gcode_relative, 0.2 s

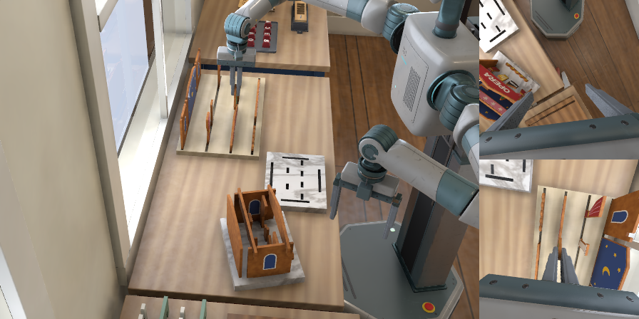R 606 -311 163, 0 -1 -100, 97 -23 0, 7. L 399 446 258, 0 0 -100, -81 58 0, 128. Base. Camera 878 1407 1343, -13 -75 -65, -99 15 3

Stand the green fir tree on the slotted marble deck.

T1 G91 G1 X-16.2 Y50.0 Z-0.1 A0.0 B0.0 C0.0 S0.0
T2 G91 G1 X0.1 Y0.4 Z-0.2
